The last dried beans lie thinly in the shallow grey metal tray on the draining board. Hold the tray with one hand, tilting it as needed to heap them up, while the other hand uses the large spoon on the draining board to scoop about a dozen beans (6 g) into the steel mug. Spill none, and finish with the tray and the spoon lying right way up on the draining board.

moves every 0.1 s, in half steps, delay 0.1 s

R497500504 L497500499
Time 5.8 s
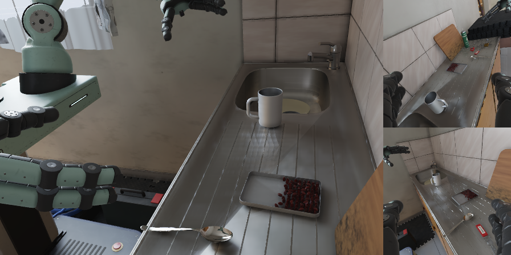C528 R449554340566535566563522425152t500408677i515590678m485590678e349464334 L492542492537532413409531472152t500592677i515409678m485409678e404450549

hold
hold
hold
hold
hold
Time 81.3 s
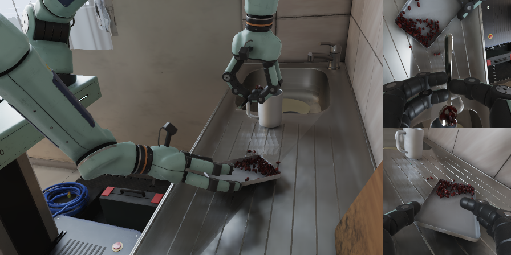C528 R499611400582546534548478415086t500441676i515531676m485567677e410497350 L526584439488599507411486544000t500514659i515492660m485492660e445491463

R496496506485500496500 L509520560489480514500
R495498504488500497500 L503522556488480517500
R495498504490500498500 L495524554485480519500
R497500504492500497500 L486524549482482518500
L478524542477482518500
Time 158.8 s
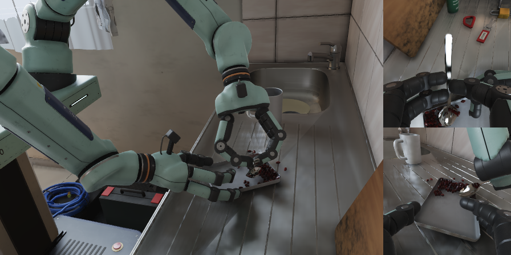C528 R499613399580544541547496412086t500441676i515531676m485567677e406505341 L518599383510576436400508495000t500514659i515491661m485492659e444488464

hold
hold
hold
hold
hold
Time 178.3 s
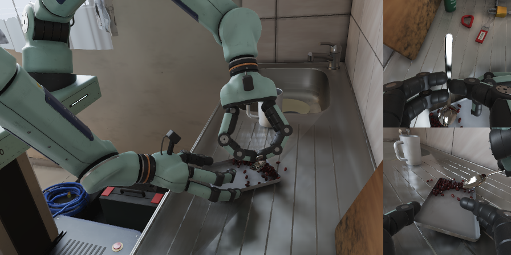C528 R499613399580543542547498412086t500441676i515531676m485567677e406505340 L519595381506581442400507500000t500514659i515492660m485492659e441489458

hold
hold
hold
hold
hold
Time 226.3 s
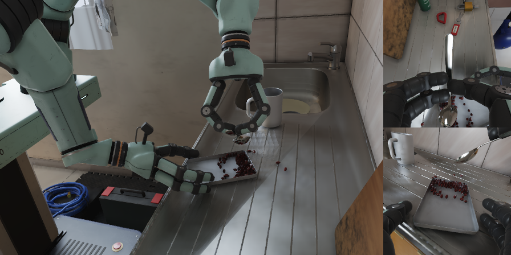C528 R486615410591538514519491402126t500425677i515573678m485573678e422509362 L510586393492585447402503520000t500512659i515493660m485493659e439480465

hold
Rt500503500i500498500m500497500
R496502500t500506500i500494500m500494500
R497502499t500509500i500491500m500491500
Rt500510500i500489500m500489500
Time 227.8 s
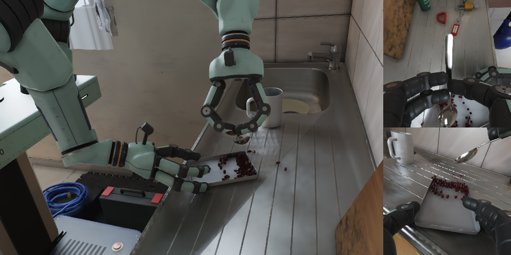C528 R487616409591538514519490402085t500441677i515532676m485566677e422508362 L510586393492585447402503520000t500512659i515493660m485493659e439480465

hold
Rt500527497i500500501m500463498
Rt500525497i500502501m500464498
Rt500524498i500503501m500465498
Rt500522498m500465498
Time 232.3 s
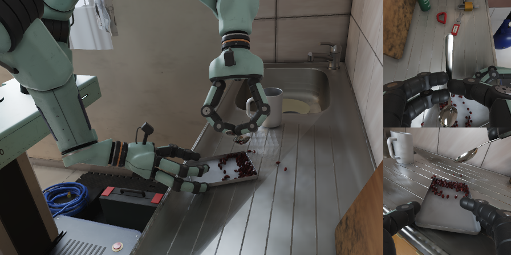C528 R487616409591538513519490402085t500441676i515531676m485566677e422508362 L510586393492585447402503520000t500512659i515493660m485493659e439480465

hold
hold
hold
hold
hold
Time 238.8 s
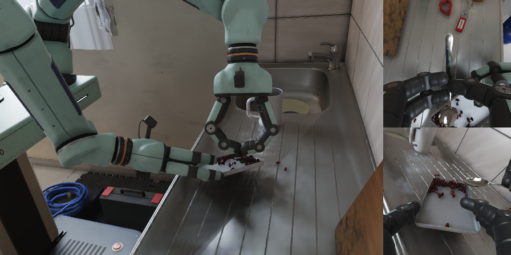C528 R490609402584546528547463420086t500440677i515532677m485566677e412492358 L511591384491591461401497514000t500512659i515493660m485493659e437492452

hold
hold
hold
hold
hold
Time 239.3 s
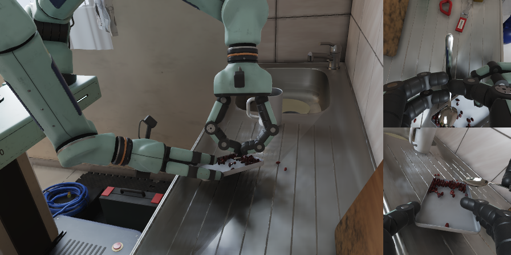C528 R490609402584546528547463420086t500440677i515532677m485566677e412492358 L511591384491591461401497514000t500512659i515493660m485493659e437492452

hold
hold
hold
hold
hold
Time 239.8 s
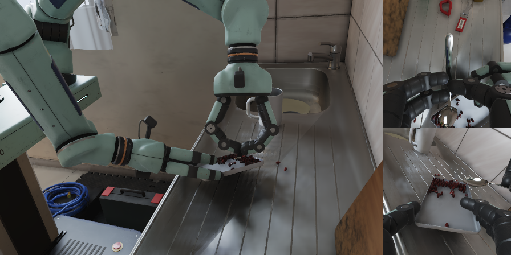C528 R490609402584546528547463420086t500440677i515532677m485566677e412492358 L511591384491591461401497514000t500512659i515493660m485493659e437492452

hold
hold
hold
hold
hold
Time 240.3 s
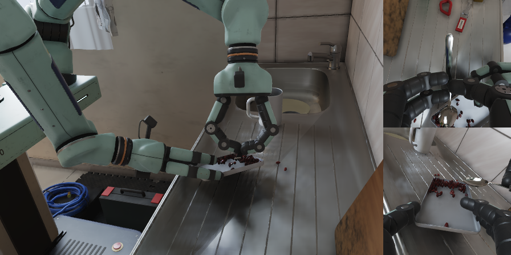C528 R490609402584546528547463420086t500440677i515532677m485566677e412492358 L511591384491591461401497514000t500512659i515493660m485493659e437492452

hold
hold
hold
hold
hold
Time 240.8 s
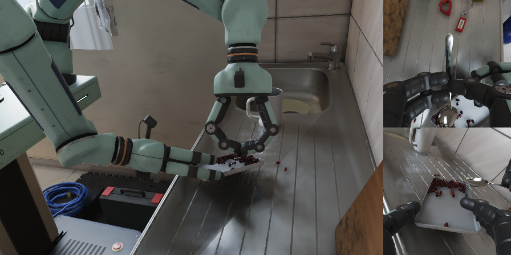C528 R490609402584546528547463420086t500440677i515532677m485566677e412492358 L511591384491591461401497514000t500512659i515493660m485493659e437492452

hold
hold
hold
hold
hold
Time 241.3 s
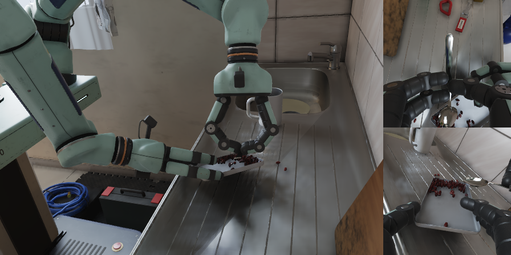C528 R490609402584546528547463420086t500440677i515532677m485566677e412492358 L511591384491591461401497514000t500512659i515493660m485493659e437492452

hold
hold
hold
hold
hold
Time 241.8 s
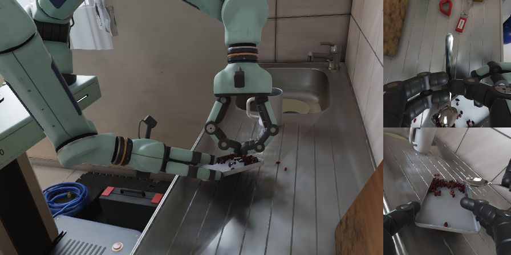C528 R490609402584546528547463420086t500440677i515532677m485566677e412492358 L511591384491591461401497514000t500512659i515493660m485493659e437492452

hold
hold
R496502502500498500500
R496502502504498500500
R496504502510500502500
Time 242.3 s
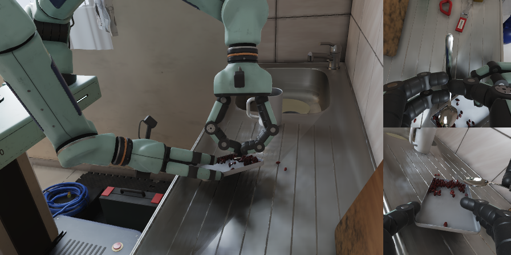C528 R490609402584546529547463420086t500441677i515532677m485566677e412492357 L511591384491591460401497514000t500512659i515493660m485493659e437492452

R498504501513500505500
R498504501516500506500
R497504499519500506500 L491506509501500502500
R496506500519502506500 L488508512502504504500
R497504499519502506500 L484508517500508504500
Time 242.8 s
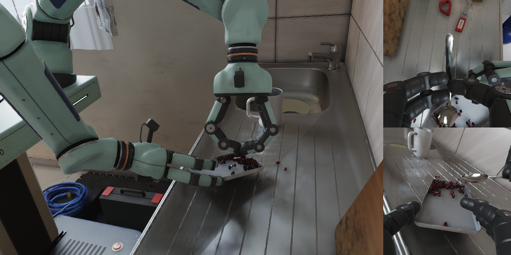C528 R490610401582546535548479415086t500440677i515532677m485566677e409494351 L511591384490591461401496516000t500512659i515493660m485493659e438492452

R498504501519500506500 L481510520498510505500
R497504499518500505500 L478510524499510507500
R496506500518500505500 L476512525500512509500
R497506499519500506500 L475514526500512509500
R498504501519500506500e498540472 L475520526502510508500
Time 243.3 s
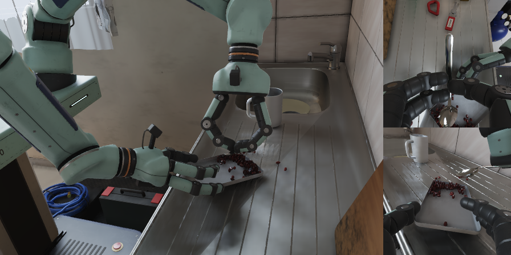C528 R490611400579545541548497412086t500440677i515532677m485566677e406498344 L508592388482590460404492527000t500512659i515493660m485493659e440493455

R496502502516500506500 L474522524503510510500
R496504500512502503500 L475526521503512510500
R496504502510500502500 L476530523503510510500
L474534524503510512500
R497500504502500499500 L470532521503510512500
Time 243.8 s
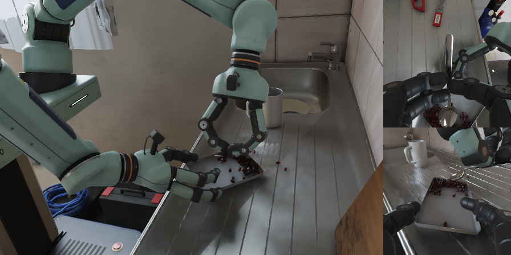C528 R490612400578543545547507412086t500440677i515532677m485566677e404501340 L505595391474589463407487535000t500512659i515493660m485493659e443496456

L471534523504508509500
L473530522504506509500
L474526519504504507500
L477522518
hold
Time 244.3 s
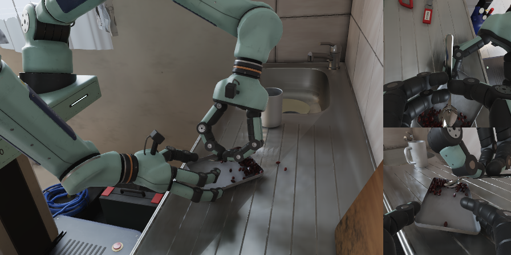C528 R490612400578543545547507412086t500440677i515532677m485566677e404501340 L503599392468588466411483542000t500512659i515493660m485493659e446501456

hold
hold
hold
R495500504
L480512514
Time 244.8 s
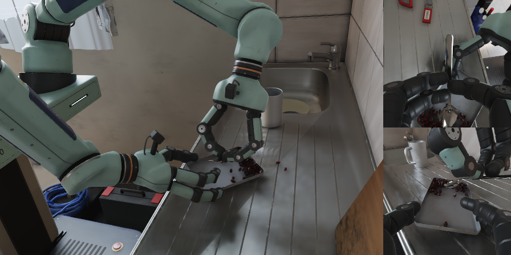C528 R490612400579543545547507412086t500440677i515532677m485566677e404501340 L503599392468588466411483541000t500512659i515493660m485493659e446501456

hold
hold
hold
hold
hold
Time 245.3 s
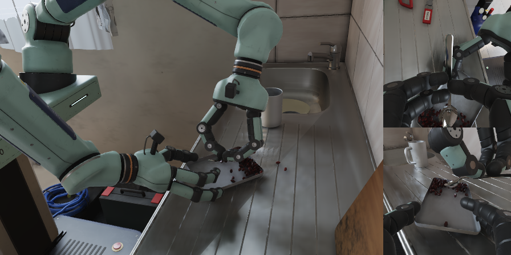C528 R490612400579543545547507412086t500440677i515532677m485566677e404501340 L503599392468588466411483541000t500512659i515493660m485493659e446501456

hold
hold
hold
hold
hold
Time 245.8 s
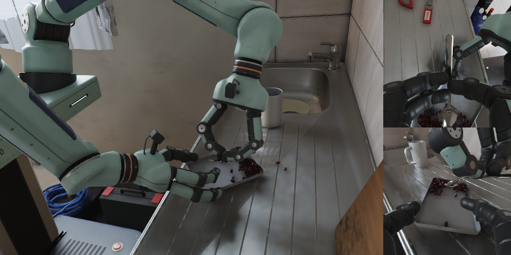C528 R490612400579543545547507412086t500440677i515532677m485566677e404501340 L503599392468588466411483541000t500512659i515493660m485493659e446501456

hold
hold
hold
hold
hold
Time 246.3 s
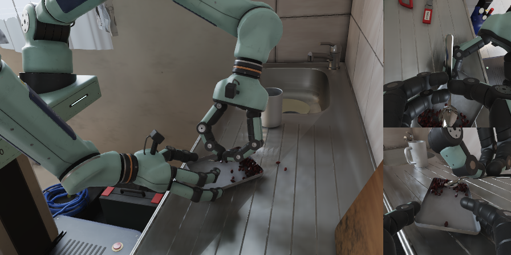C528 R490612400579543545547507412086t500440677i515532677m485566677e404501340 L503599392468588466411483541000t500512659i515493660m485493659e446501456

hold
hold
hold
hold
hold
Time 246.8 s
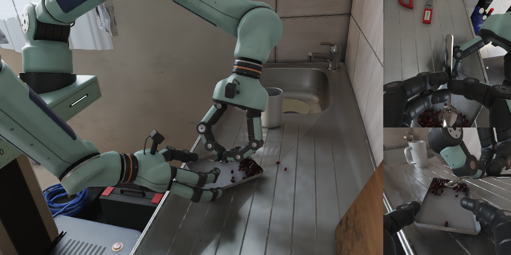C528 R490612400579543545547507412086t500440677i515532677m485566677e404501340 L503599392468588466411483541000t500512659i515493660m485493659e446501456

hold
hold
hold
hold
hold
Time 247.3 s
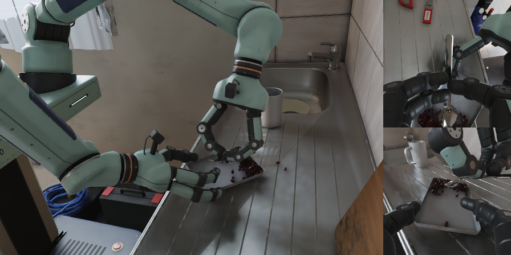C528 R490612400579543545547507412086t500440677i515532677m485566677e404501340 L503599392468588466411483541000t500512659i515493660m485493659e446501456

hold
hold
hold
L478518513
L476520510
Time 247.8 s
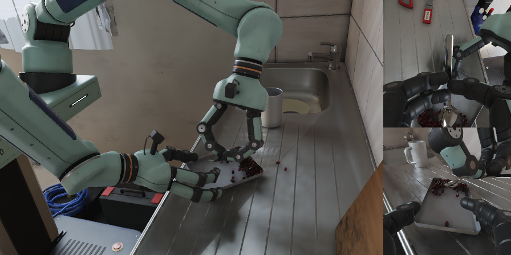C528 R490612400579543545547507412086t500440677i515532677m485566677e404501340 L503599392468588466411483541000t500512659i515493660m485493659e446501456

L471522505502500504500e520578486
L471522505
L475522508
L481520511
R498500505 L483522515
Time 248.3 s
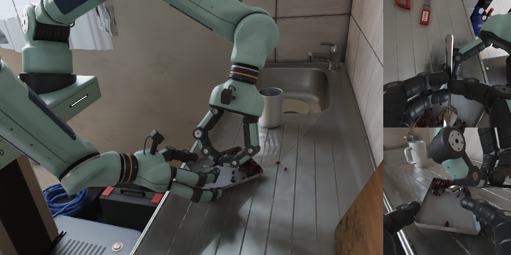C528 R490611400579543545547507412086t500440677i515532677m485566677e404501340 L501601390467588466411483542000t500512659i515493660m485493659e444502454

L483520515
hold
L485514514503500501500
hold
hold
